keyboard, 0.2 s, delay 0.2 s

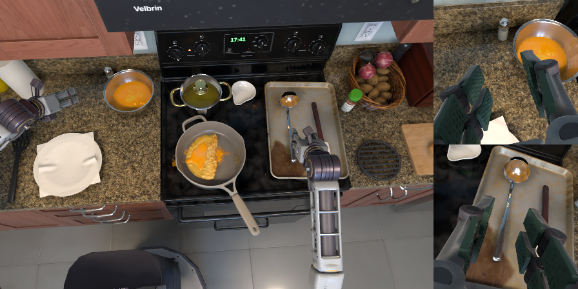R 308 939 420, 1 70 71, 100 -1 0, 38. L -510 915 552, 17 71 69, 95 -30 7, 46. Camera 1179, 2 92 38, 100 -2 0

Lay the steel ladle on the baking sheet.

esc
